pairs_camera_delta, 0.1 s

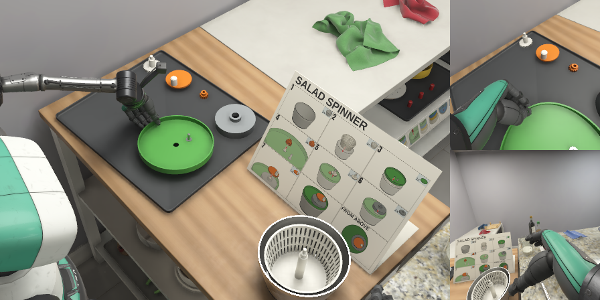R 183 242 839, 3 -19 98, 91 -39 -10, 96, tips 15 -12 123, 21 106 124, 4 106 125, -13 107 122, -28 104 102. L -194 -84 1542, 42 65 63, 45 45 -77, 0, tips 15 -41 124, 21 -52 126, 3 -52 124, -13 -48 121, -28 -49 109. Base. Camera 2035, 1 -65 -76

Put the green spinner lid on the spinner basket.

R: position x=+0 y=+0 z=+0 | L: position x=+10 y=-12 z=-31 rotation rx=-0.5 ry=+1.0 rz=+1.1 thumb thumb_x=+6 thumb_y=-40 thumb_z=-25 index index_x=-3 index_y=+26 index_z=-14 middle middle_x=+3 middle_y=+11 middle_z=-6 ring ring_x=+1 ring_y=+5 ring_z=-2 little little_x=+0 little_y=+0 little_z=+0
